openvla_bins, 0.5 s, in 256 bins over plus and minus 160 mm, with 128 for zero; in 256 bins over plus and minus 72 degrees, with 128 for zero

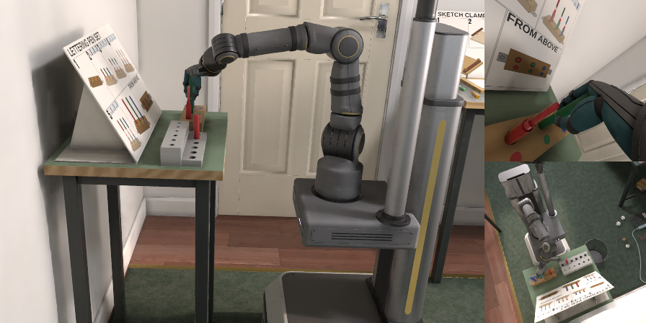R -146 -190 1525, -18 82 54, -55 -54 64, 7, tips 11 29 103, 18 50 105, 3 47 105. Base. Camera 472, 4 -93 -37

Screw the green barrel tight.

128 120 126 132 47 95 0 128 128 128 128 128 128 128 128 128 128 128 128
